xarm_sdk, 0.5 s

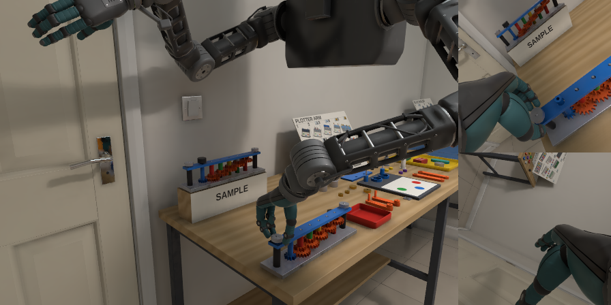R 744 -135 534, 53 -72 -44, 75 64 -15, 96, tips 15 -12 123, 21 106 124, 4 106 125, -13 107 122. L 413 134 93, 0 0 -100, 7 100 0, 34, tips 15 -22 124, 24 -71 126, 6 -71 125, -10 -40 66. Base. Camera 923 579 451, -62 -75 -23, -77 64 -2
right.set_servo_cartesian([744.3, -135.0, 534.1, -161.4, 62.0, 147.1])
right.set_gripper_position(850)
right.move_thumb(15.0, -12.0, 123.1)
right.move_index(21.1, 105.6, 124.2)
right.move_middle(3.9, 106.3, 125.3)
right.move_ring(-12.5, 106.7, 121.6)
left.set_servo_cartesian([412.7, 133.6, 92.9, 179.8, -0.2, 175.8])
left.set_gripper_position(298)
left.move_thumb(15.2, -22.4, 124.3)
left.move_index(23.7, -70.8, 125.7)
left.move_middle(6.4, -71.4, 125.0)
left.move_ring(-10.2, -40.2, 65.9)
base.move(0.0, 0.0, 0.0)

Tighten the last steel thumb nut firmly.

right.set_servo_cartesian([744.5, -135.0, 534.1, -161.3, 62.1, 147.1])
left.set_servo_cartesian([412.9, 131.7, 93.4, 180.2, 0.0, 179.2])
left.set_gripper_position(299)
left.move_thumb(15.3, -22.9, 124.3)
left.move_index(23.6, -70.8, 125.7)
left.move_middle(6.4, -71.5, 125.0)
left.move_ring(-10.2, -40.2, 66.0)
